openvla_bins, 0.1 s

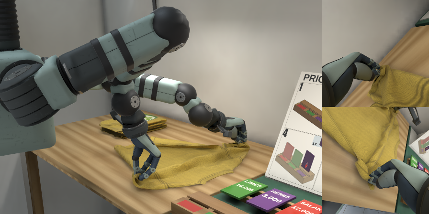R -55 175 1133, -31 94 13, 91 25 33, 0, tips 13 32 105, 18 42 105, 4 40 106, -10 38 102. L 254 111 1368, 37 81 45, -69 57 -45, 0, tips 13 -35 104, 19 -43 105, 3 -41 105, -11 -43 103. Base. Camera 465, -5 -97 -23

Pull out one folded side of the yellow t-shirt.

128 128 128 128 128 128 0 128 128 128 128 128 128 128 128 128 128 128 128 129 128 128 128 128 128 93 128 131 128 128 125 128 128 128 128 128 127 128 128 128 128
